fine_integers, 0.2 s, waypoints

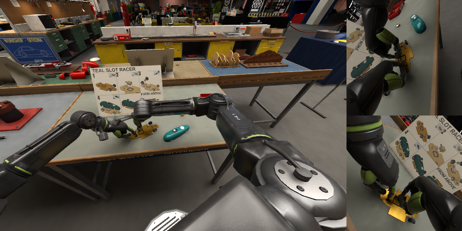R 543 -91 49, 0 1 -100, 100 2 0, 4, tips 15 36 123, 17 64 125, 7 45 63, -10 42 56, -22 42 51. L 540 6 17, 0 8 -100, -29 95 8, 0, tips 33 -78 94, 29 -110 122, 6 -41 64, -10 -38 58, -22 -38 54. Base. Head -30 43. Camera 92 -42 530, 63 -37 -69, -50 -86 0
54333,-9131,4938,-21943,-22438,-109,403,1523,3577,12309,1709,6418,12452,661,4543,6253,-995,4224,5617,-2173,4171,5091,53982,578,1708,-4572,30945,1313,0,3286,-7838,9444,2935,-10984,12191,573,-4058,6353,-998,-3788,5841,-2195,-3753,5441,0,0,0,-5281,7561

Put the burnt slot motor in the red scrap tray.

54404,-10406,7321,-21961,-22395,-104,0,1919,6379,10965,2025,3594,11232,663,4546,6243,-1040,4170,5687,-2134,4174,5076,53697,1337,-36,-4549,30923,2513,0,3301,-7876,9495,2635,-9084,12591,576,-4060,6343,-1002,-3793,5816,-2188,-3691,5518,-4,4,3,-5274,7561
